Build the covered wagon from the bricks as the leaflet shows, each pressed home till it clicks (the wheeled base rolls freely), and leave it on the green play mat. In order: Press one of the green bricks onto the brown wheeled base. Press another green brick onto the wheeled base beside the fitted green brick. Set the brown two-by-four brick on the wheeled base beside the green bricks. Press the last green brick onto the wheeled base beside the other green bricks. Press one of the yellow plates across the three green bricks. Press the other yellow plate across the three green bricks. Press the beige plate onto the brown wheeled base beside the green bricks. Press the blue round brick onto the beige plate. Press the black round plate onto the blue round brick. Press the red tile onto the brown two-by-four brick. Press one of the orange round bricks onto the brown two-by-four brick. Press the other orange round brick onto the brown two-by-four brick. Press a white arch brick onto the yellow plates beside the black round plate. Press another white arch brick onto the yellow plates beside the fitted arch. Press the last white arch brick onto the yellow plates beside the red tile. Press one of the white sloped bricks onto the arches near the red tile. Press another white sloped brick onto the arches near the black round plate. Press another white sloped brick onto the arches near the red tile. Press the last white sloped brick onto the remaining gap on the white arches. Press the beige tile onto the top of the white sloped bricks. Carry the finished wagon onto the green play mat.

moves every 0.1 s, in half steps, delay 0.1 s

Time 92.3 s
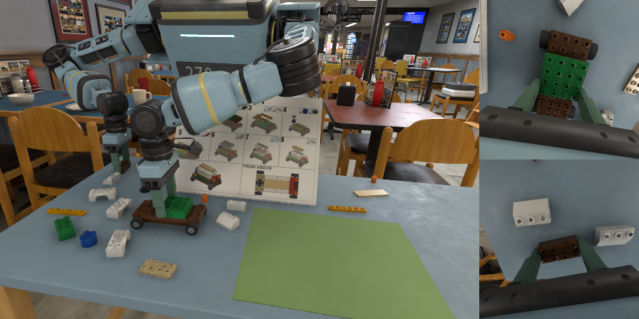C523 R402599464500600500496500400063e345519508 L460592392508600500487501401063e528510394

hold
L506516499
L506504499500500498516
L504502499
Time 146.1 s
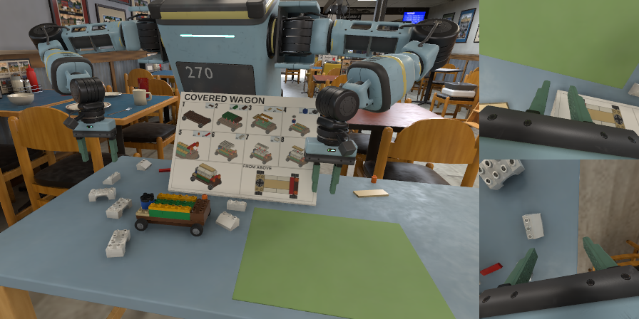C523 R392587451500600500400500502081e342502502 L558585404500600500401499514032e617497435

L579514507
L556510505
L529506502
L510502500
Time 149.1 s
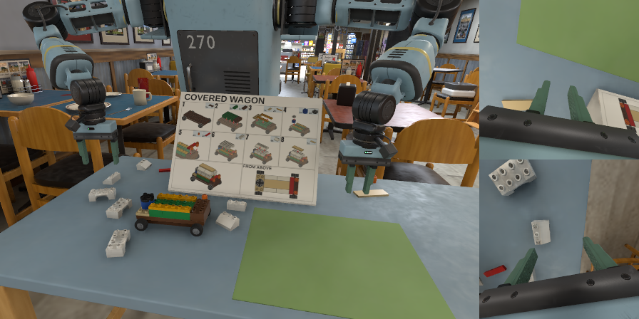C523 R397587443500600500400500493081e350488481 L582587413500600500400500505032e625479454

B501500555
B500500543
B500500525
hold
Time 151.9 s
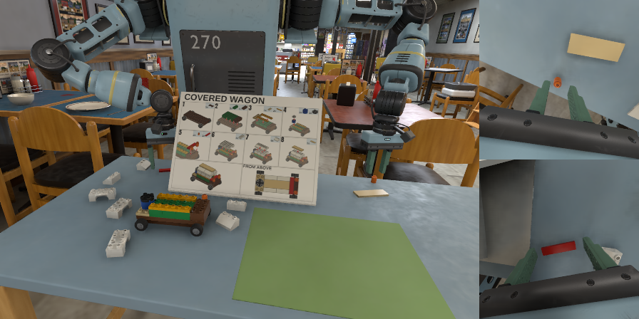C523 R442597462503599488402500479081e369514459 L609592452500600500400500491032e634476494

R500514500
R500510500
hold
hold
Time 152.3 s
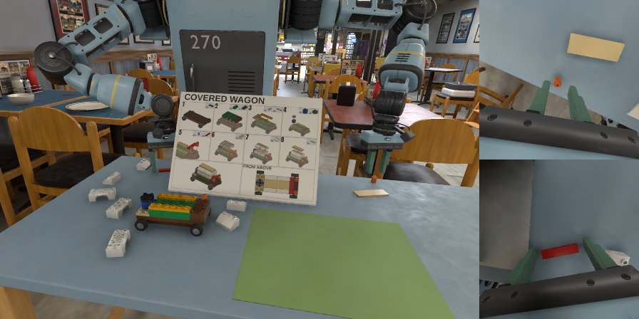C523 R442600462503599488402500479081e370516459 L609592452500600500400500491032e634476494

R500502500500500500470
hold
hold
R502502502
hold
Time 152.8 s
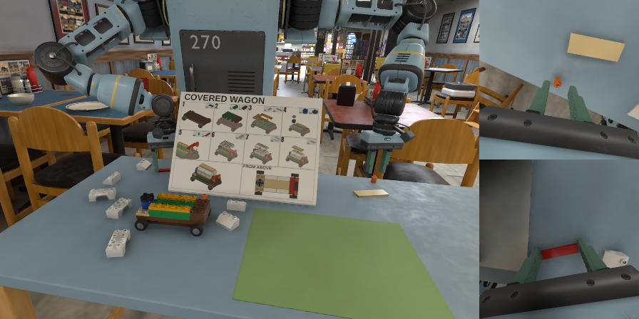C523 R442600462502599488402500479063e370516459 L609592452500600500400500491032e634476494

hold
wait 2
R496488501
R490472502
R473460497e471462506
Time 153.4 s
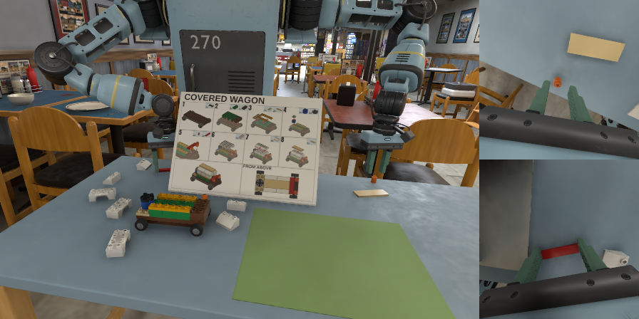C523 R442599462503599488402500479063e370516459 L609592452500600500400500491032e634476494

R454458493
R427464480
R409472473500504500500
R420484477500526500500
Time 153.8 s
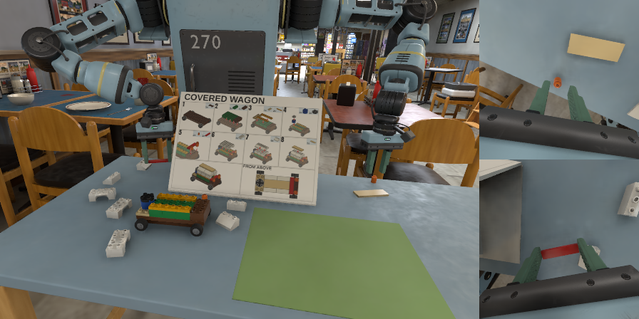C523 R429590459503599488402500479063e356501467 L609592452500600500400500491032e634476493

R438492486502552502500
R445494478500574502500 L500500500
R446492464500590502500
R463490446500598502500e498492498
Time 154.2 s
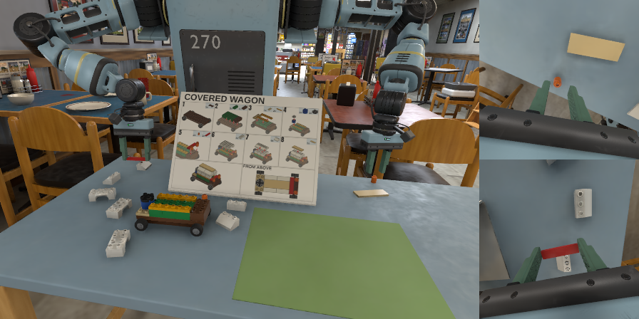C523 R416588455499599488401500513063e351497475 L609592452500600500400500491032e634476493

R489488435500598502500e514504469
R513488430500596502500e527516452
R526490434500598502500e534522446
R535490438500598500500e538526446
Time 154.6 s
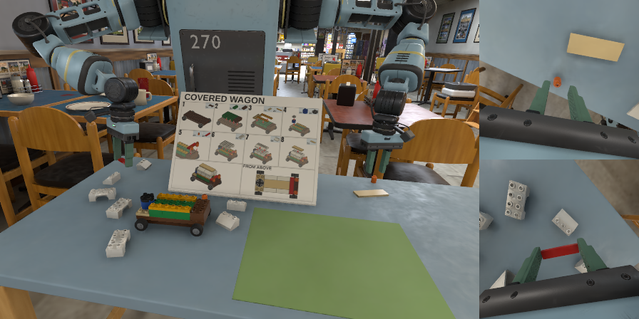C523 R413585443491599492435500576063e353498471 L609592452500600500400500491032e634476493

R541490441498598500500e541528449
R546492442498598502500e545530450
R550492441498600500500e548528454
R551494447500598500500e549528460
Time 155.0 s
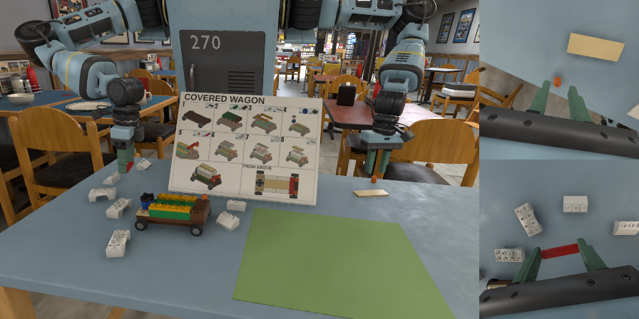C523 R421583430488599500503500600063e362503459 L609592452500600500400500491032e634476494

R553494447500600500500e550528464
R555494448498600500500e550526466
R556496450500598500500
R557494450500598500500
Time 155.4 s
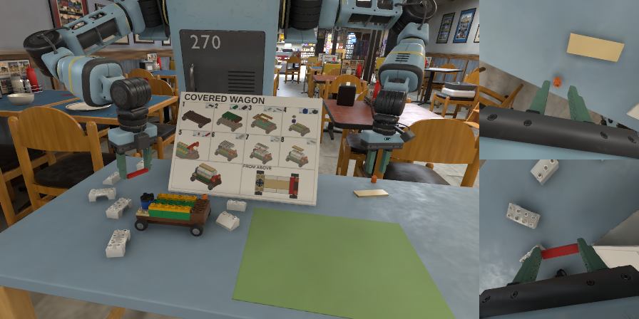C523 R432582418491599508570500572063e373509451 L609592452500600500400500491032e634476494

R560494452498598500500
R562496453498600500500
R562496453500600500500
R564498453500598500500
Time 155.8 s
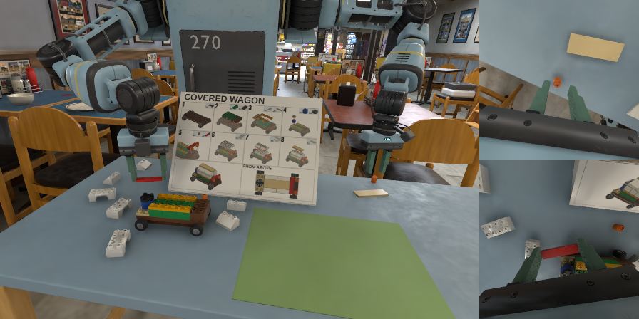C523 R447581407501599512600500497063e387516445 L609592452500600500400500491032e634476494

R564498453498598502500
R565498455498598502500
R567498456500600500500
R568502460500600500500
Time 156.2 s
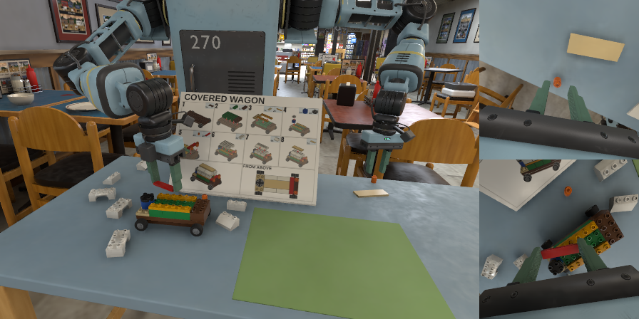C523 R461580397508599509573500431063e400521441 L609592452500600500400500491032e634476494

R568502462498598500500
R561502468498588500500
R554504475498576500500
R542504484500558500500
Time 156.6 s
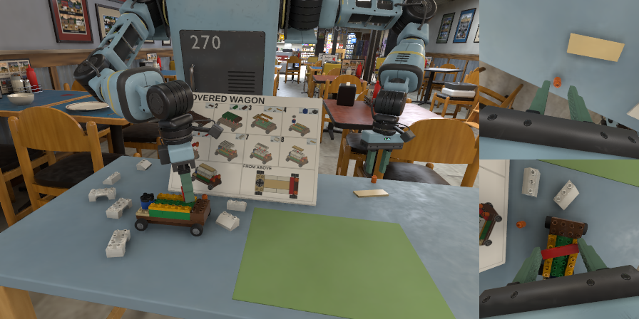C523 R474581389512599502512500401063e412524440 L609592452500600500400500491032e634476494

R529504490500542498500
R515502495500522498500
hold
hold
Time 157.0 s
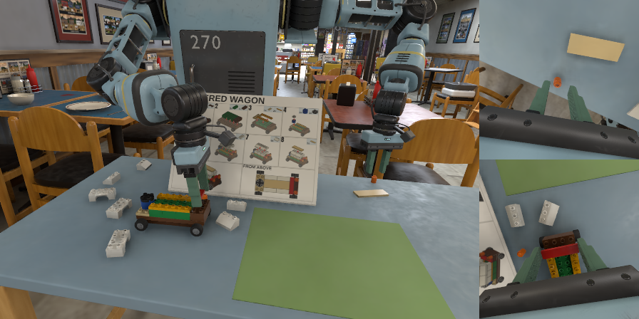C523 R480582387513599499487500401063e416525440 L609592452500600500400500491032e634476494

hold
R494512503500500502500 L502512502
R491522506 L504524501
R493522503500502500500 L504528501
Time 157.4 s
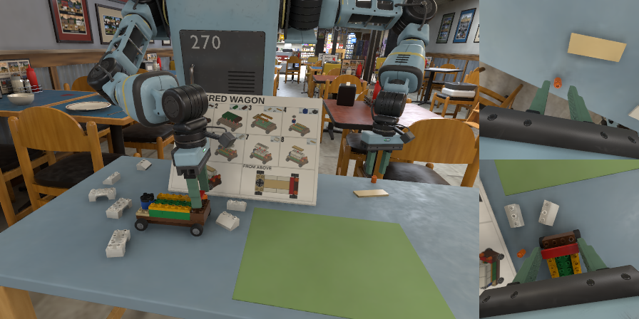C523 R479583388512599499487500401063e416525440 L610593452500600500400500491032e634477493

R498512500 L502524500
R498504500 L500518500
R498502500 L500512500500500500467
R498502500 L500506500
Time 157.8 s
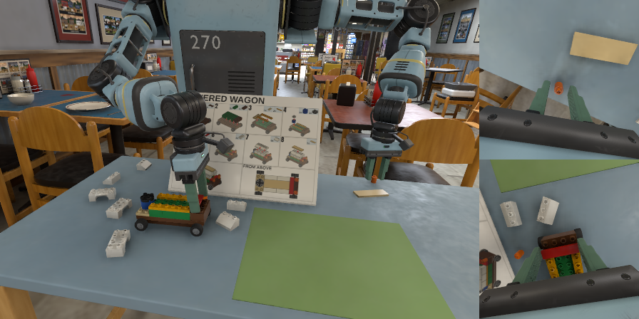C523 R478586388512599498486500401063e416526441 L610598452500600500400500491032e633479489

R498504500
R499504496
R499504494
hold
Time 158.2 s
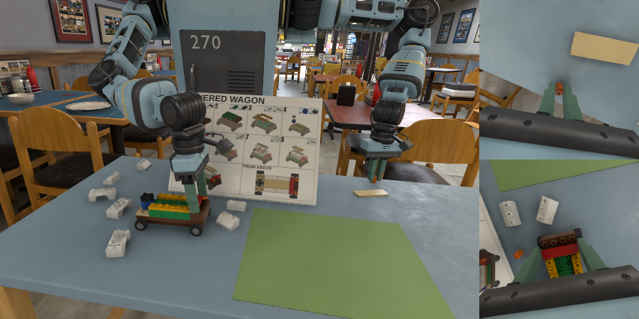C523 R478586388512599499486500401063e416526441 L610599452500600500400500491014e633479488

R500504500
R500508500
R500514500
R498520500
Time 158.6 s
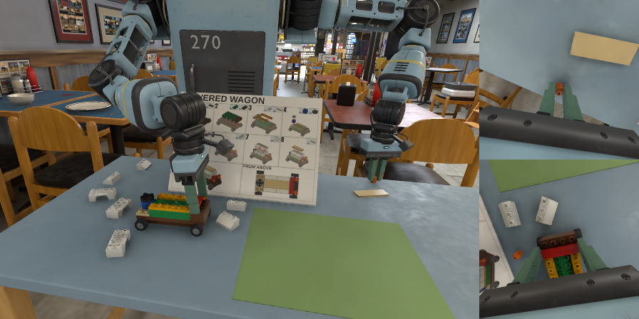C523 R478586388512599498486500401063e416526441 L610599452500600500400500491014e633479488

R498520500
R498518500
hold
hold
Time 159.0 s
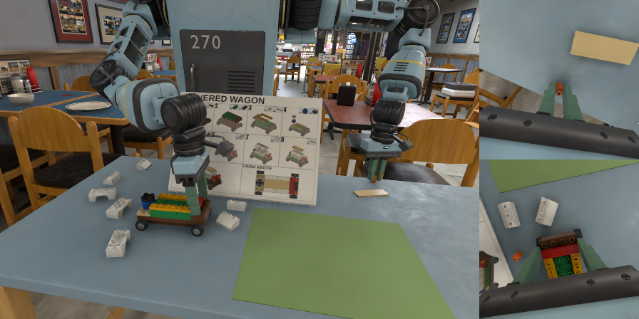C523 R479587387513599498486500401063e417526441 L610599453500600500400500491014e633479488

hold
hold
L501500496
hold
hold
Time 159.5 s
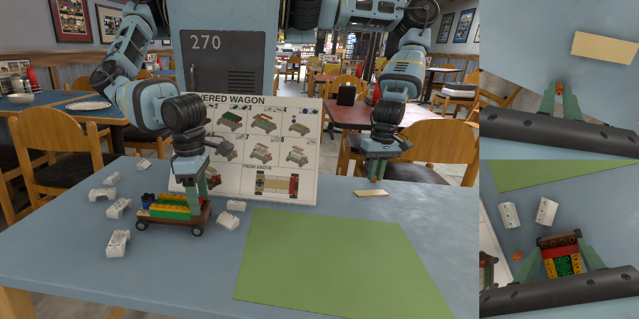C523 R479587387513599498486500401063e417527441 L610599452500600500400500491014e633479488

L499500496
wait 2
R496510501
R494502501500500502510
R496500501500500502509
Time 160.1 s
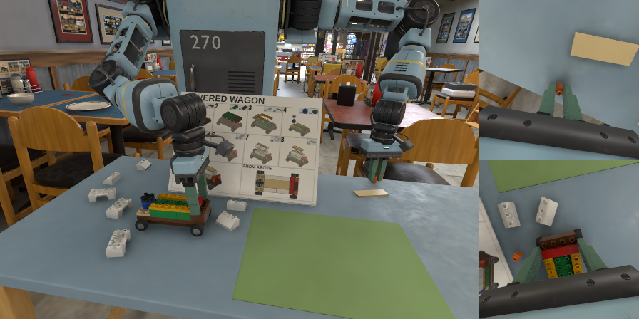C523 R478587388512599498486500401063e416527442 L610599452500600500400500491014e633479488

hold
hold
R502498500500500502500
R502490500502500512500
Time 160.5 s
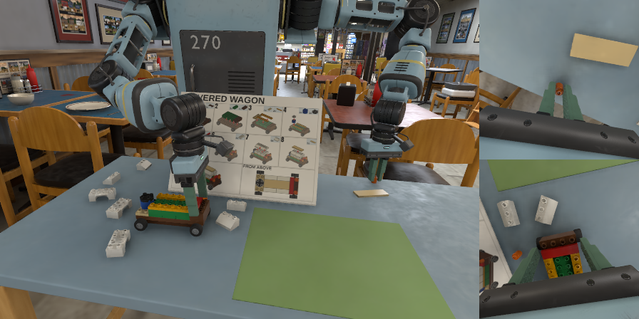C523 R478587388511599499486500401072e416526441 L610598452500600500400500491014e633479488

R500480500502500522500
R500482500501500518500
hold
R498500500500500502500
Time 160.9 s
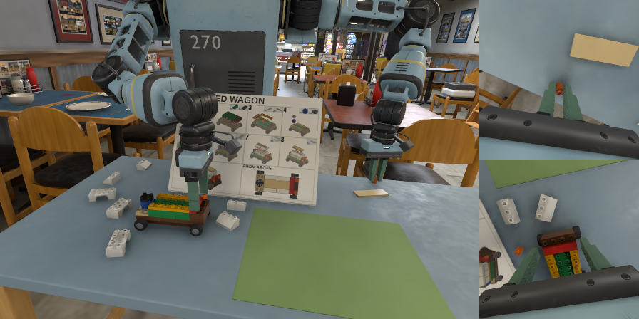C523 R478584387500600500486500401072e420524439 L610599452500600500400500491014e633479488

R500502500500500500460
R500502500500500500460
R500502502500500500460
hold
hold
